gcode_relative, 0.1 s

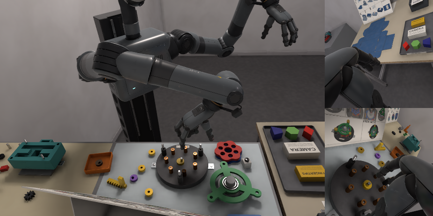R 490 -34 108, -2 -2 -100, -38 -93 3, 60, tips 17 -9 123, 28 94 125, 6 40 64, -16 81 114. L 370 505 281, 0 0 -100, -100 0 0, 96, tips 17 13 122, 29 -106 123, 6 -107 125, -18 -107 121. Base. Camera 935 -372 663, -72 37 -58, 53 84 -12

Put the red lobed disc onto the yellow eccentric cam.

T1 G91 G1 X3.3 Y9.4 Z-0.1 A0.0 B-0.4 C-11.0 S63.0
T1 M100 (index) -0.3 1.2 -0.5
T1 M100 (ring) -0.1 1.4 0.9
